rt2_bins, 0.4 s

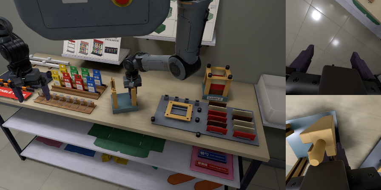R 368 -91 851, 0 1 -100, 8 -100 -1, 17. L 150 320 1050, 0 0 -100, 0 -100 0, 94. Base. Camera -544 -45 1555, 79 -9 -61, -12 -99 -1

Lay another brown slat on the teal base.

0 128 128 151 128 128 128 201 128 128 128 128 128 128 0 128 128 128
